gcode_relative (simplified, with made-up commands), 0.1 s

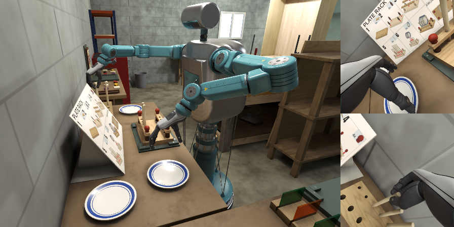R 663 -201 206, 0 0 -100, 98 21 0, 4, tips 16 36 124, 24 54 125, 6 54 125. L 401 369 105, 0 0 -100, -100 0 0, 96, tips 15 12 123, 21 -106 124, 4 -106 125. Base. Camera 605 1008 516, -30 -87 -39, -95 32 1

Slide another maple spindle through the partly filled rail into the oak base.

T1 G91 G1 X-6.0 Y8.9 Z12.4 A0.0 B0.0 C0.0 S0.0
